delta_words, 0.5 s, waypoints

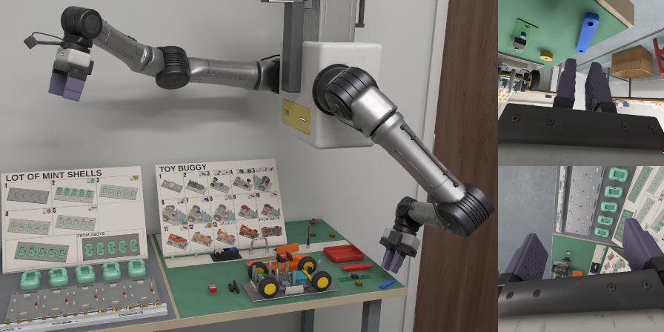R -445 163 1299, -24 95 -19, -61 0 80, 94. L 420 658 1412, -40 83 -39, 70 0 -72, 15. Base. Camera 1496, 1 25 97, 100 -2 0

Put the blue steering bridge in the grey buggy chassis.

R right 0 L left 25 down 31 near 25 tipaway 0 open 10 B500500500
